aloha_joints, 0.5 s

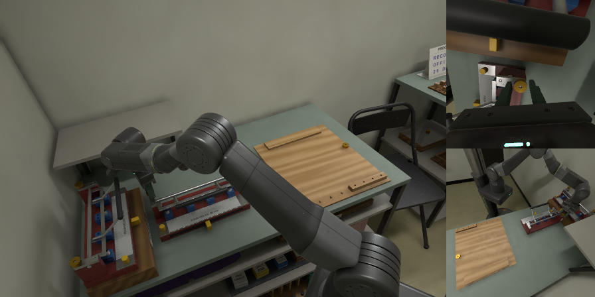R joints -5 62 42 0 75 118, 759 -6 126, 0 0 -100, 92 -39 0, 36. Torso joints 485. Base. Camera 107 386 851, 47 -62 -63, -84 -54 -10
[-0.086, 1.089, 0.735, -0.002, 1.318, 2.061, 0.33, 0.485, 0.000, 0.000, 0.000]

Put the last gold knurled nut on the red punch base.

[-0.086, 1.059, 0.713, -0.002, 1.370, 2.060, 0.33, 0.485, 0.000, 0.000, 0.000]
